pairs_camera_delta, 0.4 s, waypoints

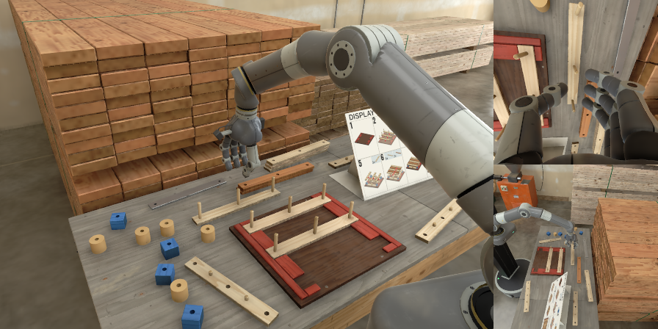R -15 5 1112, -7 82 57, -54 -52 66, 29, tips 0 -27 176, 30 24 178, 0 25 178, -30 24 178. Base. Camera 701, 0 -88 -48

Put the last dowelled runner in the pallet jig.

position x=-11 y=+28 z=+26 rotation rx=+0.7 ry=+0.2 rz=+0.4 grip=+1 thumb thumb_x=+0 thumb_y=+0 thumb_z=+0 index index_x=+0 index_y=-1 index_z=+0 middle middle_x=+0 middle_y=+0 middle_z=+0 ring ring_x=+0 ring_y=+0 ring_z=+0 | base forward=+0 left=+0 turn_left=+0.0
